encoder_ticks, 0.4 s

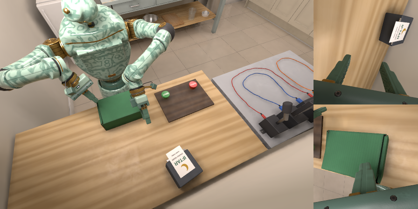R joints 123 41 -81 109 -110 95 25, 554 -100 180, 26 35 -90, 33 -91 -25, 0. L joints 131 21 -110 86 -129 73 -35, 726 95 138, 67 -2 -74, 74 5 67, 60. Torso joints 147. Base. Camera 1039 37 752, -50 18 -84, 38 92 -3
3452,2514,1127,3285,802,3125,2327,0,3540,2292,798,3028,584,2878,1650,60,147,0,0,2048

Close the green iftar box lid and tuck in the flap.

3450,2515,1128,3285,805,3125,2325,0,3445,2297,809,2857,462,2692,1687,60,147,0,0,2048
